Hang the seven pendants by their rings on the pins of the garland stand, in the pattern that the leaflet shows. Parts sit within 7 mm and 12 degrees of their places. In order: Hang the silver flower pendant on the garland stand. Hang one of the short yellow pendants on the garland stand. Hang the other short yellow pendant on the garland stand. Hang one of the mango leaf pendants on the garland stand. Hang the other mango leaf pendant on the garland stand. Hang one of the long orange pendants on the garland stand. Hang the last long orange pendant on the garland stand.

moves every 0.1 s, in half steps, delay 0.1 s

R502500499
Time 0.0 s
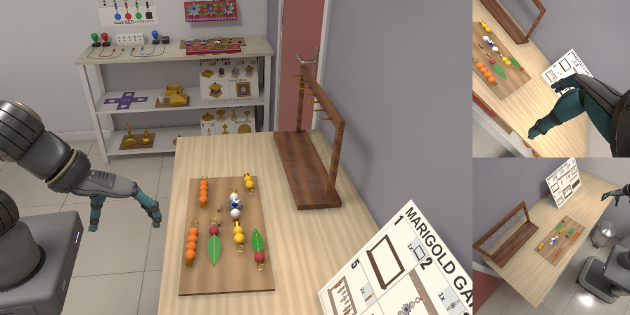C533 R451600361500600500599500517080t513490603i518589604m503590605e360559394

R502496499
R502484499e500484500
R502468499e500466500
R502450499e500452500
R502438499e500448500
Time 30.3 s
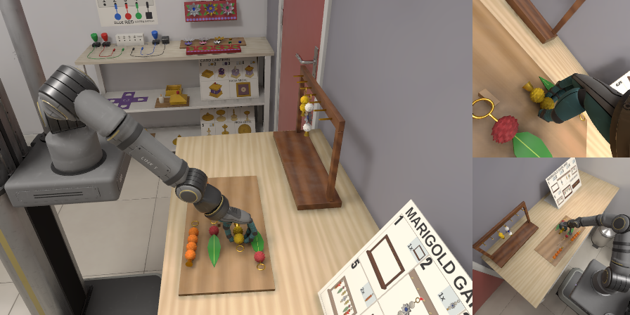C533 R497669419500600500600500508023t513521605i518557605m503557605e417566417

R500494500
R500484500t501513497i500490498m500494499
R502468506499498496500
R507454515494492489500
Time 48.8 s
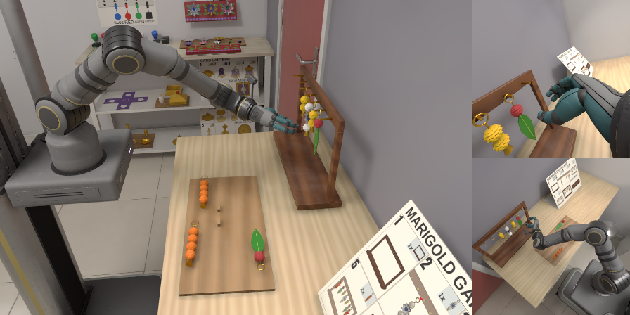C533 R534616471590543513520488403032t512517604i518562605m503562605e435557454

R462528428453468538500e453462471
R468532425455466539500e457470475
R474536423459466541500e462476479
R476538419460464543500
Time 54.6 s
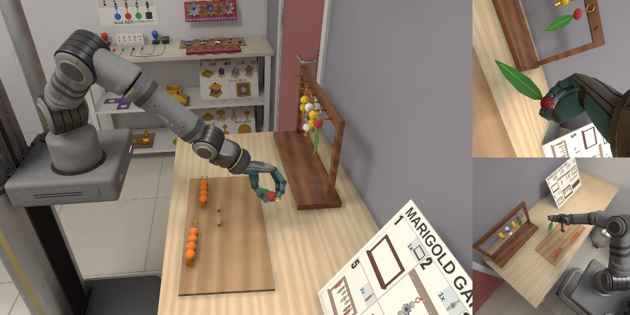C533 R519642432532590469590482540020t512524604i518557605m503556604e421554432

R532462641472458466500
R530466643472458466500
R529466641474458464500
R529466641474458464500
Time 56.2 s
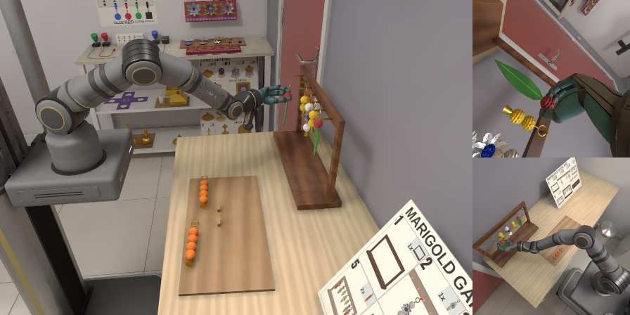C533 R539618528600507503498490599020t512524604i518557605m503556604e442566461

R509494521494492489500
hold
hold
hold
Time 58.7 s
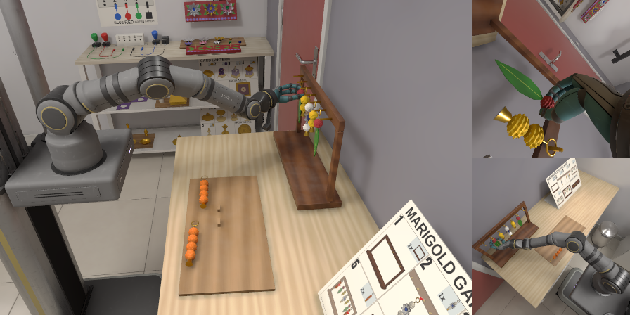C533 R550618532600501508492492599020t513524604i518557605m503556604e447578467

Rt501507499i500495499m500499500
R502500499t499500500i500499500m500501500
Rt499499500i500501500
Rt500499500i500502500m500502500
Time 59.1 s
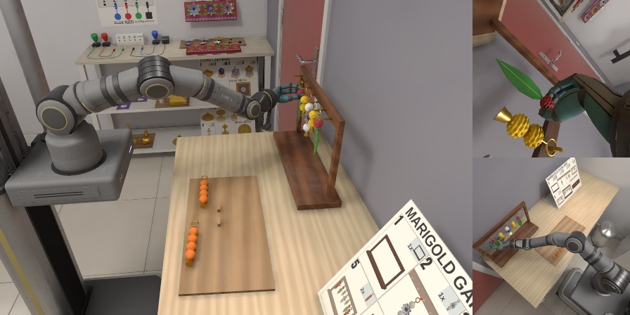C533 R550618532600501508492492599021t513523604i518558605m503556604e447578467

R499500498t500498500i500502500m500503500
Rt500498500i500503500m500503500
Rt500497500m500503500
Rt500497500
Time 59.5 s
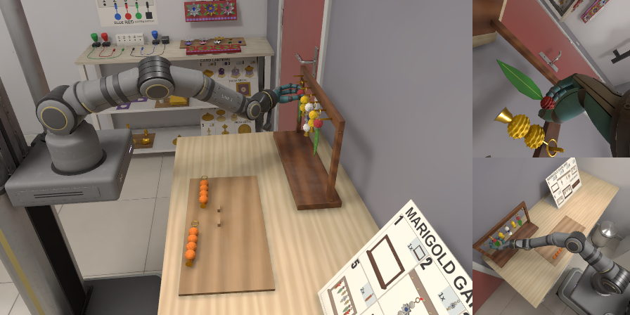C533 R550618532600501508492492599026t513521604i518560605m503559604e447578467

Rt500497500m500502501
hold
Rt500498500
hold
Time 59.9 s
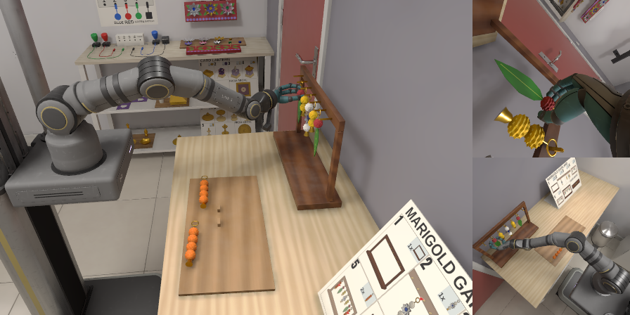C533 R550618532600501508492492599031t512518604i518562605m503562605e447578467

R496498498
R487498497i500501500
R473498496e495482484
R452498495501502502500e490468478
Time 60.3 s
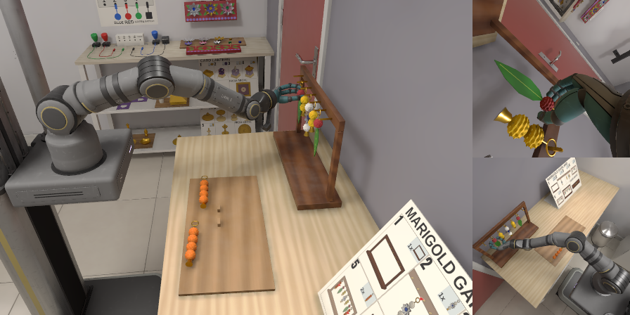C533 R550618532600501508492492599033t512517604i518562605m503562605e447577466

R430502492504504505500
R406504486510508512500
R392512477516516520500
R386524466522524531500
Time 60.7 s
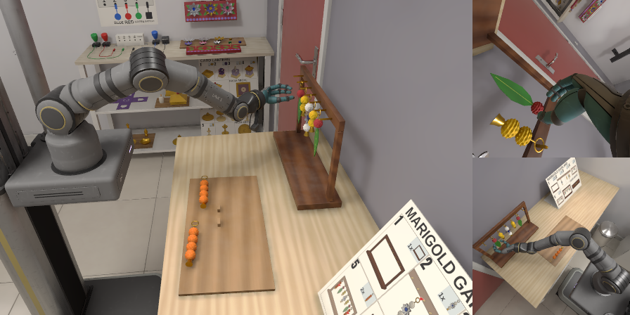C533 R539619531600503506494490599033t512516604i518563605m503562605e444570462

R391532460527532537500
R401538451528536541500
R412542448528540544500e472464487
R419546444529542546500e474470487
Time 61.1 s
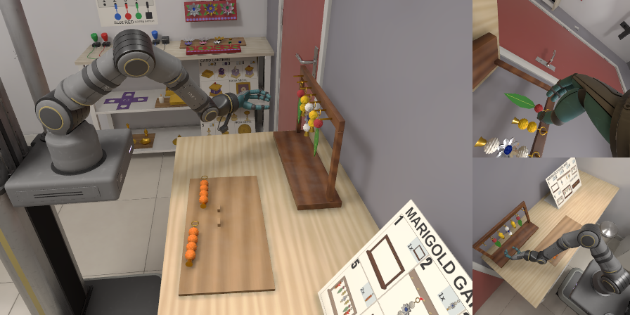C533 R520624524597524492514476596033t512516604i518563605m503562605e438559459

R424546443528544547500e477476488
R430546441526546546500
R433548439525548544500
R434550435525550544500
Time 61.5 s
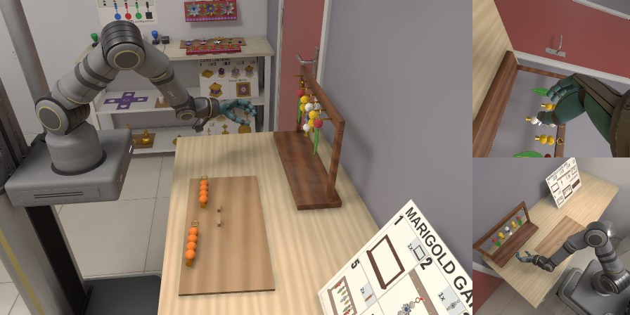C533 R505633514582551475544469584033t512516604i518563605m503562605e434554457

R435550432524552542500
R435550429524552542500
R435550426523554541500e486490480
R434552422523554541500e487494474
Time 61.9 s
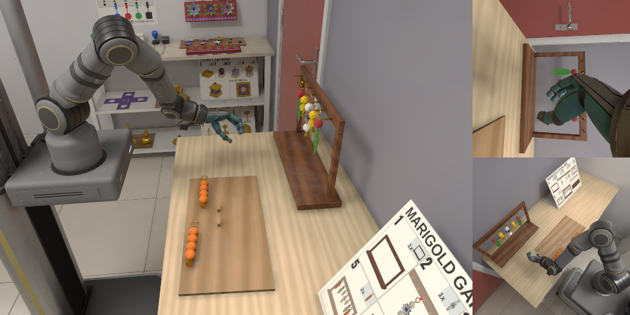C533 R493642502557573463574474562033t512516604i518563605m503562605e431551455

R433552420521556539500e489498470
R433552417522556536500
R436550423519552531500
R444546430517546525500
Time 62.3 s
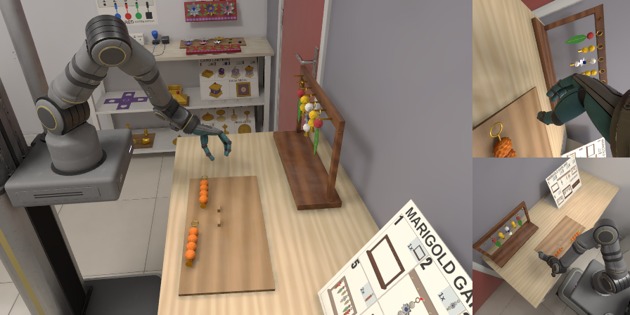C533 R481652488525588460594487532033t512516604i518563605m503562605e429551450

R455540447514536520500
R471532464508526514500
R485522481505516509500
hold
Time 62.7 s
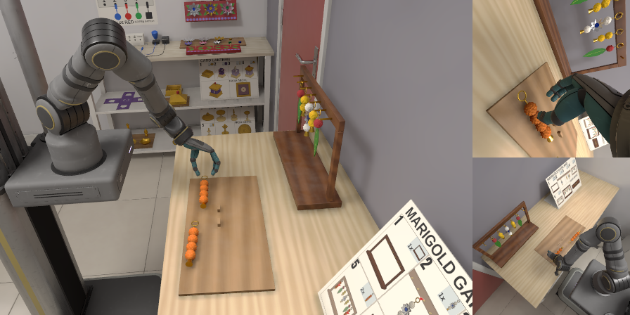C533 R471659478505594465600498508033t512516604i518563605m503562605e428552446

hold
hold
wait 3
R503502500
hold
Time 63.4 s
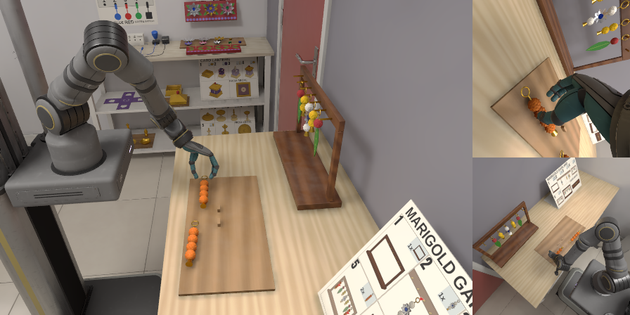C533 R470661478502594466600500505033t512516604i518563605m503562605e429552446

hold
hold
R499510498t500498500i500502500m500503500
R497520500t500496500i500503500m500504500
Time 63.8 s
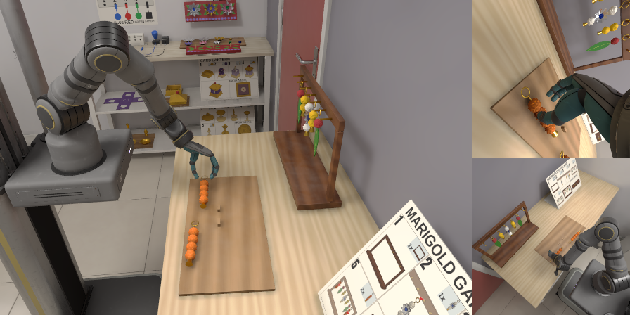C533 R471661478502594466600500505033t512516604i518563605m503562605e429553446

R499532498
R500536500e528536493
R500532500
R500522500
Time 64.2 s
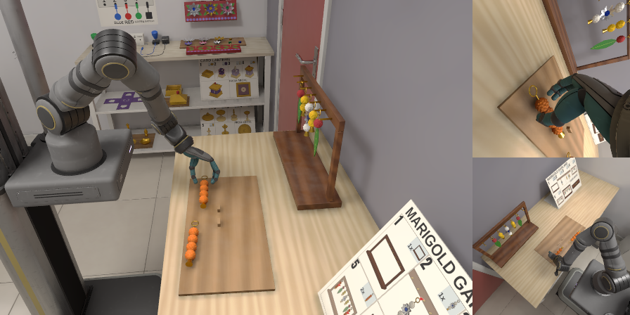C533 R470667478502594466600500505040t512513604i518565605m503566605e433557446

hold
R502504499
hold
hold
